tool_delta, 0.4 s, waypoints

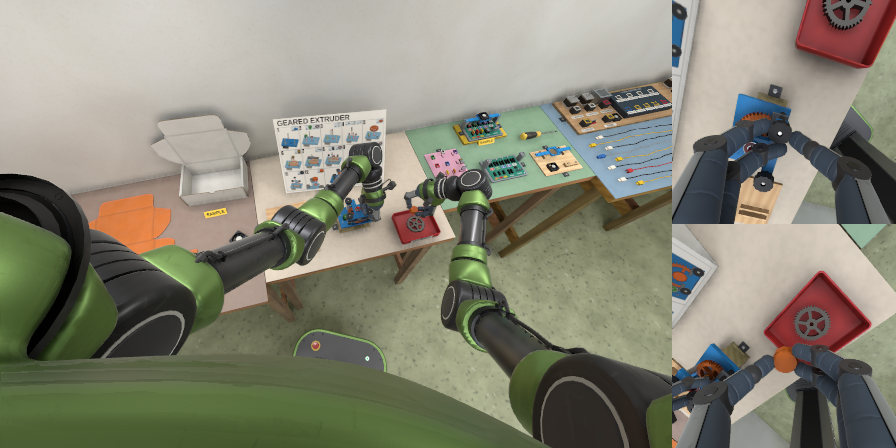R 270 829 477, -18 98 10, 88 21 -43, 19, tips 0 -18 145, 12 17 146, -12 18 146. L 114 846 468, -1 100 1, 44 1 -90, 9, tips 0 14 144, 12 -22 147, -12 -3 141. Base. Head 13 63. Camera 962, 0 89 45, 100 0 0

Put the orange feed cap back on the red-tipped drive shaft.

R501500500500500500485t500507498i500496499m500493498 L504499496499500512511t500505500i500498499m500491502
